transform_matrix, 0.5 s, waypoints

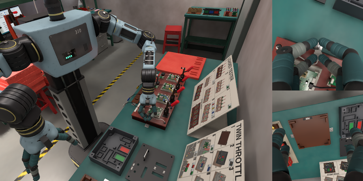R 417 -360 258, 0 0 -100, 0 100 0, 112, tips 19 -66 131, 19 66 131, -19 66 131, -19 -66 131. L 488 61 69, 19 -34 -92, -87 -49 0, 0, tips 19 9 129, 19 -7 128, -19 -8 131, -19 9 131. Base. Camera 787 -400 707, -48 60 -64, 81 59 -5
right matrix: -1.000 0.000 -0.002 0.417 0.000 1.000 0.002 -0.360 0.002 0.002 -1.000 0.258; gripper: 0.112; thumb: 0.019 -0.066 0.131; index: 0.019 0.066 0.131; middle: -0.019 0.066 0.131; ring: -0.019 -0.066 0.131
left matrix: 0.457 -0.869 0.191 0.488 -0.801 -0.495 -0.337 0.061 0.387 0.001 -0.922 0.069; gripper: 0.000; thumb: 0.019 0.009 0.129; index: 0.019 -0.007 0.128; middle: -0.019 -0.008 0.131; ring: -0.019 0.009 0.131
base: 0.000 0.000 0.000

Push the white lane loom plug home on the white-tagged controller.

right matrix: -1.000 0.000 -0.002 0.418 0.000 1.000 0.001 -0.360 0.002 0.001 -1.000 0.258
left matrix: 0.456 -0.870 0.187 0.489 -0.802 -0.493 -0.338 0.061 0.386 0.004 -0.922 0.068; thumb: 0.019 0.009 0.126; index: 0.019 -0.004 0.124; middle: -0.019 0.001 0.124; ring: -0.019 -0.001 0.124
